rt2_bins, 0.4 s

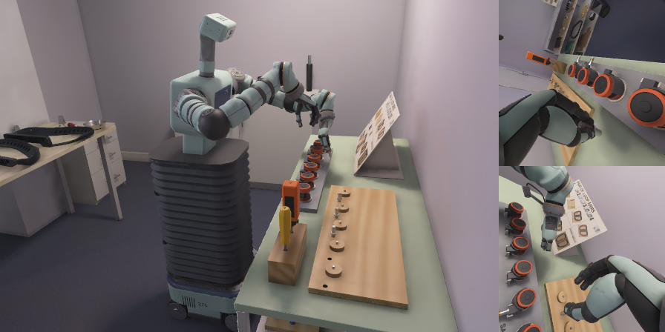R 492 -194 285, -2 -3 -100, 82 57 -3, 30, tips 12 18 104, 20 60 105, 5 61 105. L 553 -3 123, 32 -1 -95, 18 98 5, 2, tips 13 -31 105, 20 -45 106, 5 -47 105. Base. Camera 676 -1412 661, -29 87 -40, 96 29 -5

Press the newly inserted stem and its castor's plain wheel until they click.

0 126 157 83 123 133 154 160 128 128 128 128 128 128 128 128 128 66 100 125 160 50 79 255 128 128 128 128 128 128 128 128 128 128 128 128
